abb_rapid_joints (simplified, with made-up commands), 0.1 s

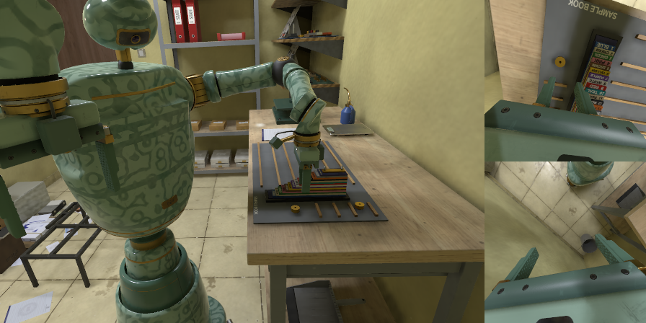R joints 135 67 -101 113 164 -136 99, 386 -334 283, 0 0 -100, 0 100 0, 110. L joints 111 39 -111 100 125 -92 118, 491 198 89, -1 1 -100, -54 84 1, 38. Torso joints 333. Base. Camera 753 -461 463, -53 75 -40, 82 56 -5
T_ROB_R: MoveAbsJ [135.0,67.4,-100.6,113.3,164.2,-135.7,98.9], v10, fine, tool0;
T_ROB_R: g_MoveTo 110.0;
T_ROB_L: MoveAbsJ [110.6,39.3,-111.2,100.0,125.5,-91.5,117.8], v10, fine, tool0;
T_ROB_L: g_MoveTo 38.1;
Set_torso [333.2];
Set_base [0.0,0.0,0.0];

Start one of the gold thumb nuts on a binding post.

T_ROB_L: MoveAbsJ [107.8,37.0,-111.6,101.3,121.6,-88.0,120.3], v300, fine, tool0;
